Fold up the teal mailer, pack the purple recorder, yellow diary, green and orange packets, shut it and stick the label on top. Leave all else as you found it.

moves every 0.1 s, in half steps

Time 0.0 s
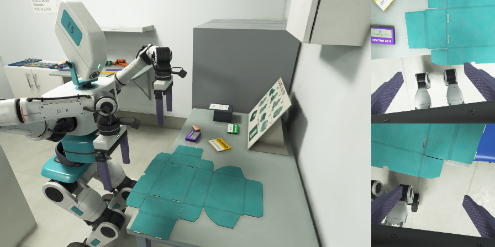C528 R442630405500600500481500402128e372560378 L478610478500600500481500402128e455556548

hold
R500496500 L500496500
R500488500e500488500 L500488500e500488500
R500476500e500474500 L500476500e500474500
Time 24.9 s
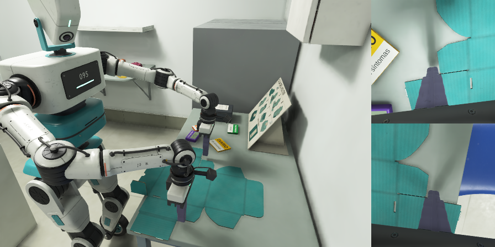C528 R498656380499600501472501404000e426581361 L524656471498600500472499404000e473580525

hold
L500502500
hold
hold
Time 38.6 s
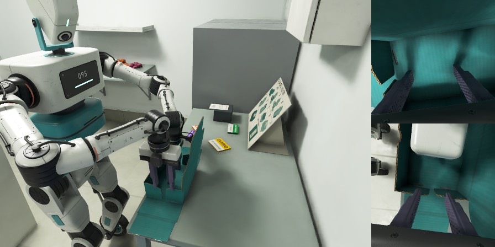C528 R481643405503600505596499473050e421578354 L488660438501600500472500404084e470585511

hold
hold
L498488500500500502460
L500438502500500502460
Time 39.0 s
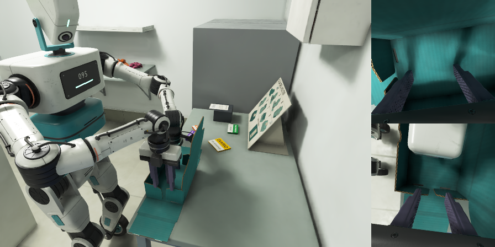C528 R481643405503600506596498473050e421578354 L488657439500600500472500404084e470585511

L506392506500500500460
L507388522500500500460
L515424557500500500460
L521460593502500502460
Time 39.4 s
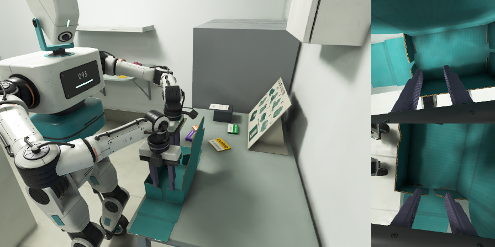C528 R481643405504600506596498473050e421578354 L489637448501600500473500404041e474576518

L526484615502500502460e501484604
L526496619500498502470
L526502617
L524512615
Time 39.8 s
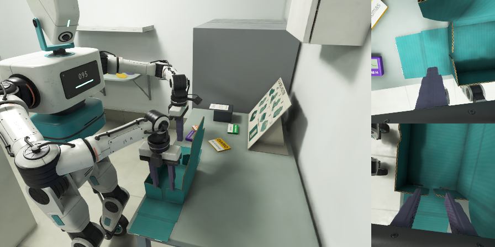C528 R481643405504600506596498473050e421578354 L495635473501600499473499404000e472575542

L525536605
L525564595
L526586583
L523588571
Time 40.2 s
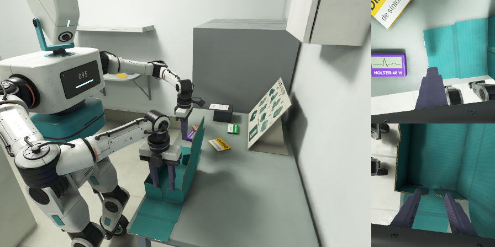C528 R481643405504600506596498473050e421578354 L499649494500600499473499404000e464578559

L514558541502500500500e485510521
L507522512
hold
hold
hold
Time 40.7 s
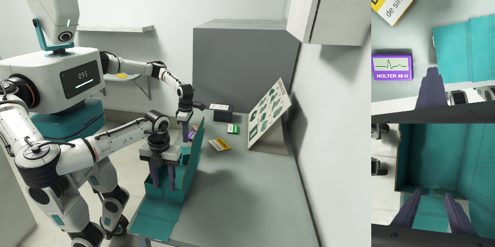C528 R482643405504600505596498473050e421578354 L500654497500600500473500404000e462580561

hold
L506504496
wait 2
L504504498
hold
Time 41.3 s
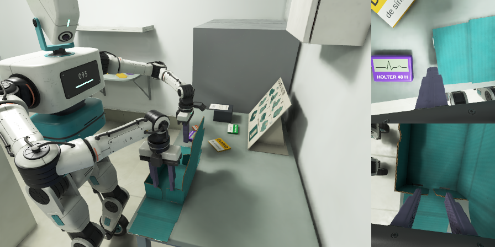C528 R482643405504600505596498473050e421578354 L501654497500600500473500404000e463580561

hold
L502522500
L504548504
L504546502
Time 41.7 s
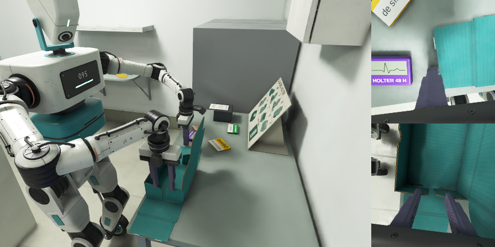C528 R482643405504600506596498473050e421578354 L501660498500600500473500404000e462582561

L502520494
L501504488
L499504486
L499504484
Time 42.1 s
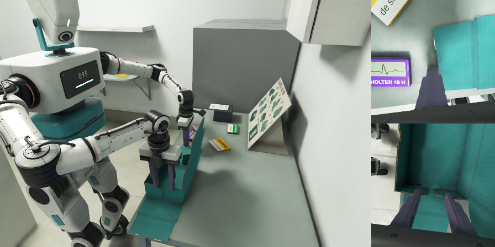C528 R482643405504600505596498473050e421578354 L501661497501600501474501404000e462583560

hold
L499494484
L499480484
L499468482488500503500
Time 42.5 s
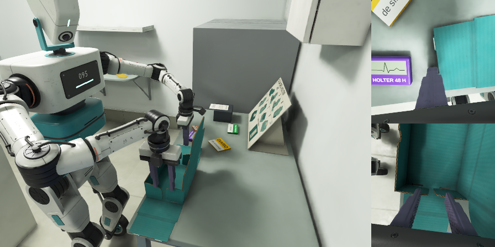C528 R482643405504600505596498473050e421578354 L501658497500600501474501404000e463582560

L499466478478500507500
L497466478468500508500
L497468478463500510500
L497468476461500512500
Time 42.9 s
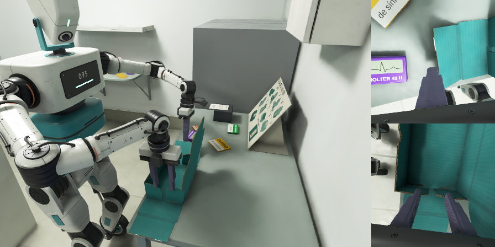C528 R482643405504600505596498473050e421578354 L500650494494598479474478406000e459580566

L497468474461500512500
L496474468464500508500
L494484462470500507500
L492496460478500507500e496508502
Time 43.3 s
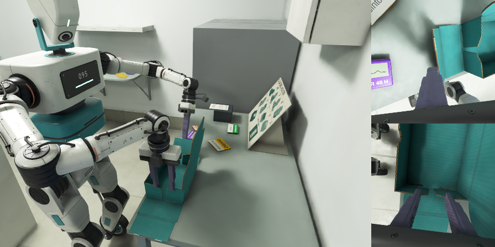C528 R482643405504600505596498473050e421578354 L498645488488589457476455414000e455581571

L492504456484500505500e500508496
L492512458494500502500e507508488
L492520464504500500500
L495532472512500499500
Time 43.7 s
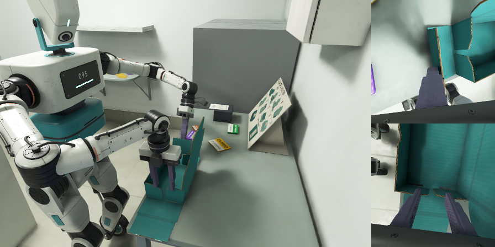C528 R482643405504600505596498473050e421578354 L496648480488588455476453415000e456583569

L497544482520500495500
L498550490528500493500
L500550494534500492500
L502542496537500490500
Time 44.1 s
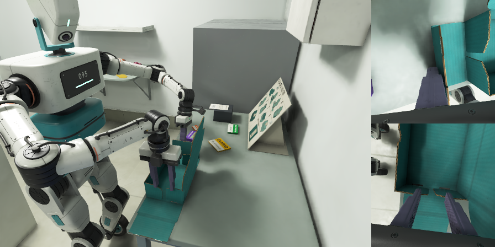C528 R482643405504600505596498473050e421578354 L496657479493597475474474407000e461584561

L502532494537500490500
L502518492526500493500
L500510490
L500504490
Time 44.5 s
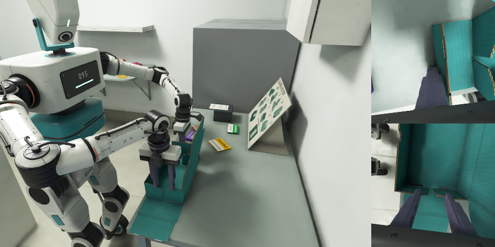C528 R482643405504600505596498473050e421578354 L496660478497599490474490404000e465585552

hold
L500502492500500500500
hold
hold
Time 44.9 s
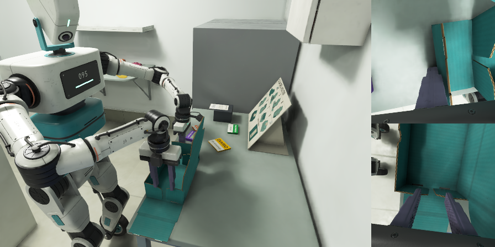C528 R482643405504600505596498473050e421578354 L496660478498600491474490404000e466585552

L500498492
L500492490
L500486492496500502500
L500482492492500504500
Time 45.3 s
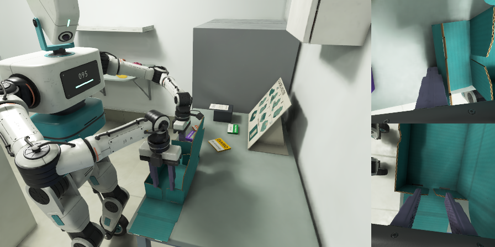C528 R482643405504600505596498473050e421578354 L495658478497599489474489404000e466584552

L500480490488500503500
L501478486484500505500
L499476484482500505500
L499474480482500505500
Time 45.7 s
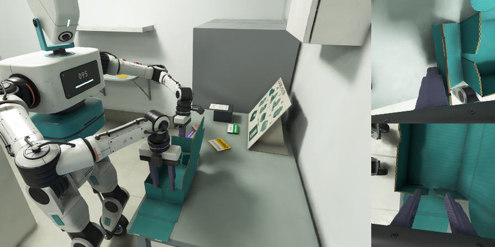C528 R482643405504600505596498473050e421578354 L495653476494597478474477406000e464584556

L497476478482500505500e495492516
L497476476482500505514
L497478476480500507500
L499482480478500507528
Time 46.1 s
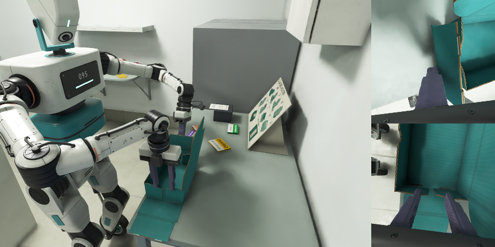C528 R482643405504600506596498473050e421578354 L494648473491594466475465410000e463583560

L499486482476500507500
L497490476474500507537
L495498470472500509500
L494504468472500509510
